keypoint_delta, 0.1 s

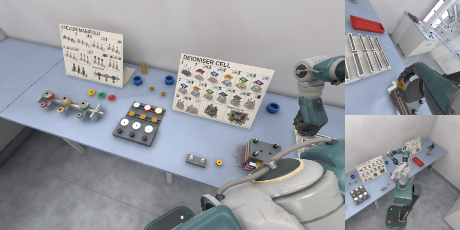R 480 518 305, 1 100 1, 30 1 -96, 17, tips 15 30 124, 24 62 125, 5 62 125, -10 42 56, -22 42 51. Base. Head -27 55. Camera 717, 0 82 57, 100 0 0

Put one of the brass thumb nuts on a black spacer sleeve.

R443498494502500484496499513t501519494i498490497m500491497r500500500l501500501
